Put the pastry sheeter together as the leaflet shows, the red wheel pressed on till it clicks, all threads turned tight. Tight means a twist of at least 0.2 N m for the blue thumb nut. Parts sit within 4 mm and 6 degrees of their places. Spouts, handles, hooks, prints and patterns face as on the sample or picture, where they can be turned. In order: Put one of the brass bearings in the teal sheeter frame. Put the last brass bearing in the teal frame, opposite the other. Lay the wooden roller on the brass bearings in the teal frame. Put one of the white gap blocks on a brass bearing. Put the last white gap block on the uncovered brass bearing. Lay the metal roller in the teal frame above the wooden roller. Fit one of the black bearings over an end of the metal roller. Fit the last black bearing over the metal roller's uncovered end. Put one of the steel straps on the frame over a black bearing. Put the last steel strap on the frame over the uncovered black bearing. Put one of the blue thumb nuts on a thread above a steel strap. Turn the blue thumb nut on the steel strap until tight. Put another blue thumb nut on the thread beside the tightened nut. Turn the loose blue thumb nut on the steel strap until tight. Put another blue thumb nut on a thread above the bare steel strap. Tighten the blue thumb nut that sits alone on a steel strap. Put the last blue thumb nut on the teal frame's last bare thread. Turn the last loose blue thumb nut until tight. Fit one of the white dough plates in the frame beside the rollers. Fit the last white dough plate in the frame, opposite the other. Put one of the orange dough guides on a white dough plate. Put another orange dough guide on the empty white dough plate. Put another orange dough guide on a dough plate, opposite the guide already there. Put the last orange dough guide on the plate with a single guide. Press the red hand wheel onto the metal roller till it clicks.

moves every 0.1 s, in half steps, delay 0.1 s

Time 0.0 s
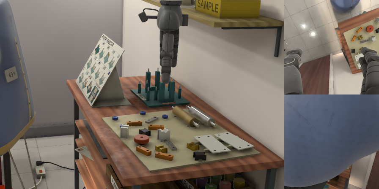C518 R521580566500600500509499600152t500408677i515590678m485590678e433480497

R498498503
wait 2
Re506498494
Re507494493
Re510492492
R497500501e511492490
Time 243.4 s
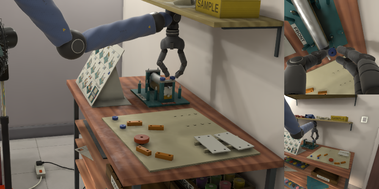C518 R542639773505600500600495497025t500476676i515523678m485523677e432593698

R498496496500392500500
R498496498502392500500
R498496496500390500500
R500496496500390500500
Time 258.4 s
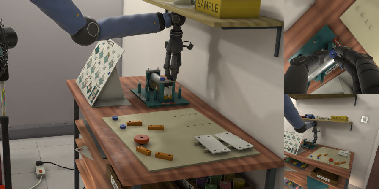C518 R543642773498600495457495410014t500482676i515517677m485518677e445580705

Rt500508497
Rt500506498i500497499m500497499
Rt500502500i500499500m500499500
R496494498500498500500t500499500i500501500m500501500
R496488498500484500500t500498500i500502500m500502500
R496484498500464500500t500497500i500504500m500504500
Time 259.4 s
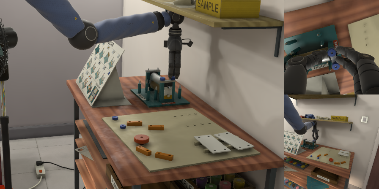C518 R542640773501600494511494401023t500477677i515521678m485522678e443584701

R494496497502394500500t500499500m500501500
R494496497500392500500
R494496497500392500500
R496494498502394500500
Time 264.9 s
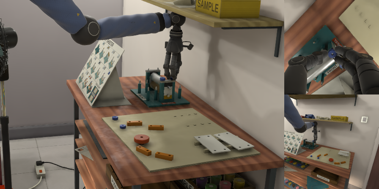C518 R543642773498600495456495410018t500479676i515518677m485520677e445580705

Rm500501500
R498494500500498500500
R496488500500484500500
R496484500500466500500t500499500
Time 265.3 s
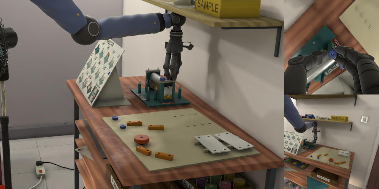C518 R543642773498600495458494409020t500478676i515520677m485521677e445580706

R496486498500436500500t500498500i500501500m500501500
R494490499502408500500i500502501m500501501
R492494499502396500500
R494496497500396500500t500499501i500502501m500501501
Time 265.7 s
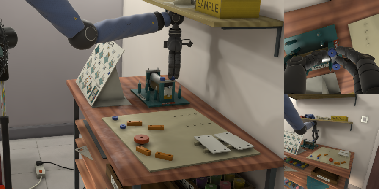C518 R542640773500600495510495401023t500477676i515521677m485522678e443584702

R494496497500396500500
R494496497502396500500
R494496497502394500500
R496496498500400500500
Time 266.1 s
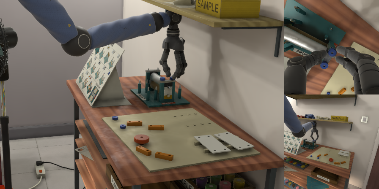C518 R542640773504600497578495437024t500476677i515522678m485523678e437590698

R498504500500424500500
R498512504502450500500
R498510504502476500500
hold
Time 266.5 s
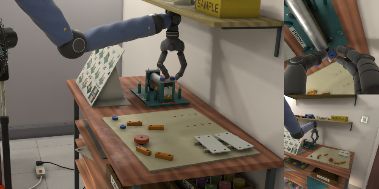C518 R542642774505600499598495483024t500476677i515522678m485523678e433593698

hold
Rt500505500i500496500m500495500
Rt500506500i500495500
Rt500506500i500495500m500494500
Rt500501499i500495500m500500499
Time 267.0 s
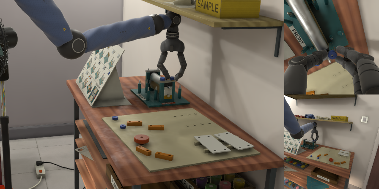C518 R542643774505600500599495483019t500479677i515520678m485521679e433593698

Ri500495500
Ri500495500
Rt500501500i500495500
Rt500501500i500494500
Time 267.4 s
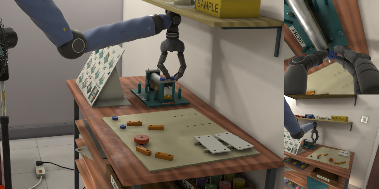C518 R542643774505600500598495483017t500479677i515515678m485522678e433593698

Rt500501500i500494500
Ri500498499
Rt500512496i500492496m500491498
Rt500522490i500483491m500483494
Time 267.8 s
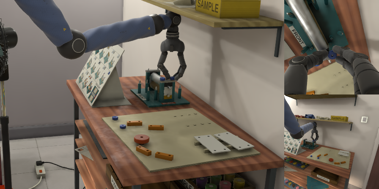C518 R542643774505600500598495483015t500479677i515512679m485521678e433593698

Rt500529485i500477489m500478491
Ri500481491m500477491
Rt500527486i500484492m500476490
Ri500486493
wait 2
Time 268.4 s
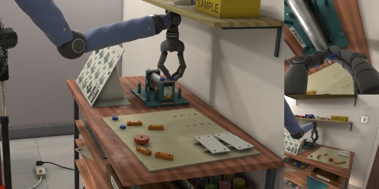C518 R542643774505600500598495483008t500483675i515505676m485520678e432593699

R498492498498504498500
R498492498498522498500
R500494498500542500500
R500494498500554500500
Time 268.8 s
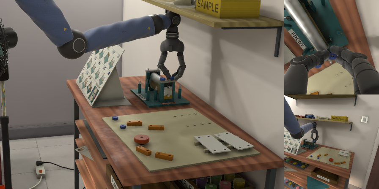C518 R542643774505600499596495472007t500483675i515504676m485520678e433593698

R500492498500558500500i500488494m500475489
R500494498500558500500
R500494496500558500500
R500492496500558498500i500490496m500474489
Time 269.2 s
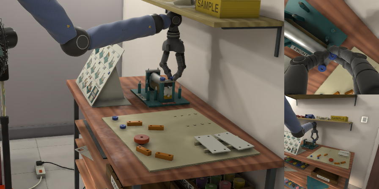C518 R542643774504600497577495436007t500483675i515504675m485521678e436591699

R500494496500558498500
R498494496500550500500
R498494496500538500500
R498494496500522500500
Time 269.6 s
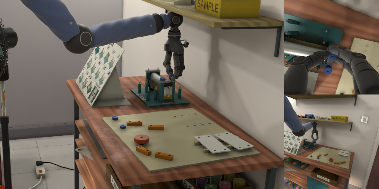C518 R543643774503600496549495413006t500483675i515503676m485521678e438588701

hold
R496494498498504500500
Ri500492496m500473488
hold
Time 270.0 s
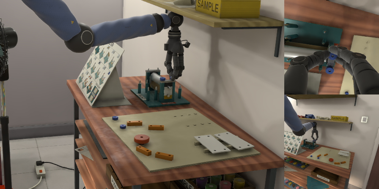C518 R543643774502600495543494410006t500483675i515503676m485521678e439587701

R496494496502506500500
R498494496502530500500
R498494496500556500500
R498494496498560500500i500493497
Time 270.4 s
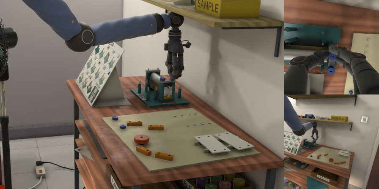C518 R543643774501600496530495405006t500483675i515502676m485521678e440586702

R498494496500548500500
R496494496500528498500
hold
Rt500527486i500496498m500472487
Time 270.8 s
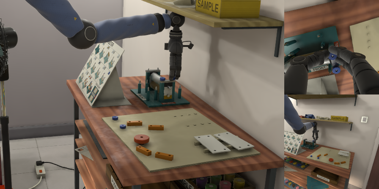C518 R544643773501600495503495400006t500483675i515501675m485521678e442584703

hold
Rt500521491i500498499m500478491
Rt500507497i500499499m500492497
Rt500499500i500501500m500501500
Rt500498500i500502500m500502500
R496494498t500497500i500504501m500503500
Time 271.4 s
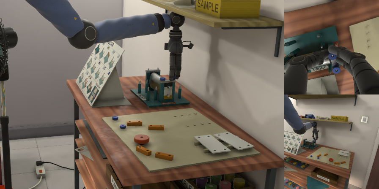C518 R544643773501600495503495400009t500481676i515501675m485523678e442584703

R496494498500502500500t500497500i500506501m500504500
Rt500493500i500521502m500505500
Ri500525502m500502500
Rt500498500i500529503m500498500
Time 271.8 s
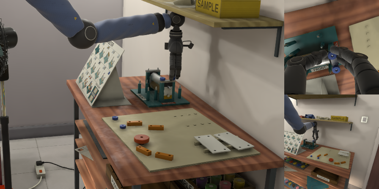C518 R544642773501600495502495400021t500475676i515510675m485527678e442583703

Ri500515502
Ri500502501
Ri500495501
Rt500500501
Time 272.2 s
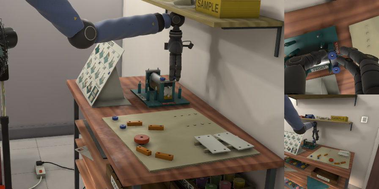C518 R543642773500600495502495400030t500475676i515529678m485525678e442583703

hold
Ri500498500
R496494500t500498500i500501500m500502500
R498486500
R502478498
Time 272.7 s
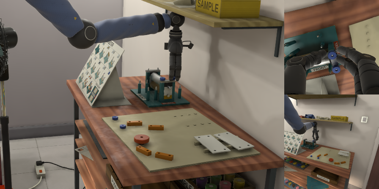C518 R543642773500600495502495400028t500474677i515525678m485525678e442583703

R519480494500498500500
R536490488502494500500
R545500473502490500500
R543506456502486500500
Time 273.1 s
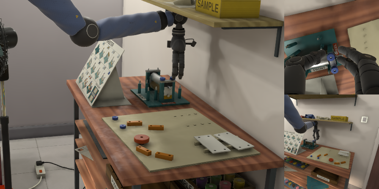C518 R548640772500600495504495400031t500473677i515526678m485526678e445581704

R523512434502478500500
R497518419502472498500
R465522414502466498500
R443522419502464500500
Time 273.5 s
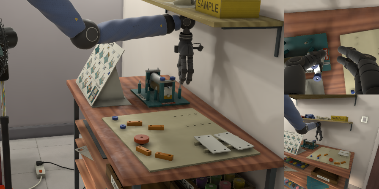C518 R553643760500600497519497402031t500473677i515526678m485526678e444585697

R424524427500464500500
R415526436500466500500
R408526441500466500500
R408524443500466500500e418556437
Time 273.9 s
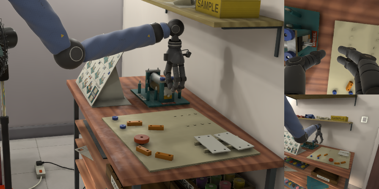C518 R539649744502600498544498410031t500473677i515526678m485526678e431601679

R406524443500468502500e416550440
R406522443500470502500
R408520444500470502500
R405518445500470502500
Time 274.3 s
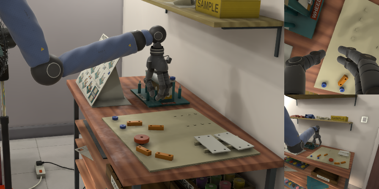C518 R520654731503600499564498424031t500473677i515526678m485526678e413612663

R405514445500470502500
R405512445500470502500
R405512445500468502500
R407514446500468502500
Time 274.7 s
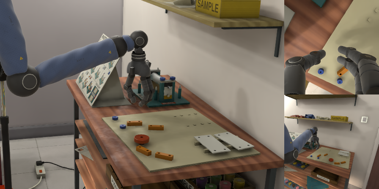C518 R500658719503600500580498440031t500473677i515526678m485526678e393619650

R415516450500470504500
R426516456498474504500
R447514468498482504500
R464512478498486504500
